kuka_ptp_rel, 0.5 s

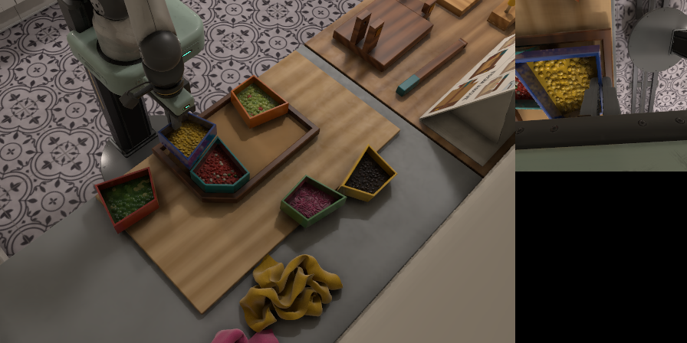R joints -4 6 -23 129 3 44 69, 382 -106 964, 0 0 -100, -100 -1 0, 4. Torso joints 493. Base. Camera 943 -435 1845, -34 37 -87, 70 72 3

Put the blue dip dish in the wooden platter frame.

PTP_REL {A1 1.14, A2 4.58, A3 0.67, A4 2.20, A5 3.13, A6 -6.36, A7 -2.96}
GRIP(0.1)
